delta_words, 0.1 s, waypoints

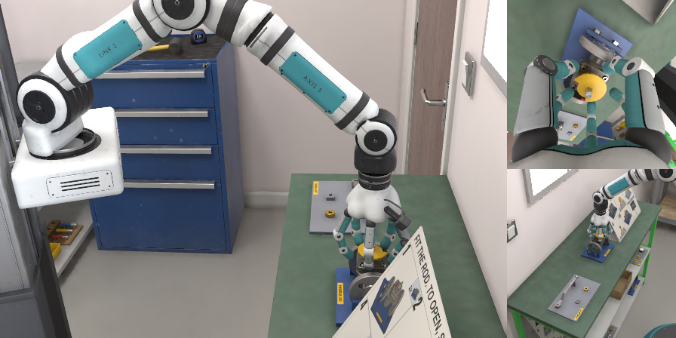R 198 666 969, 0 100 0, -84 0 55, 70, tips 0 -43 147, 38 -12 147, 24 33 146, -26 36 147, -38 -12 147. Camera 1640, -2 44 90, 100 5 0

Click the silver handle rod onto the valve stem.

R right 0 close 1t500500500i503500500m501501500r501499500l497499500
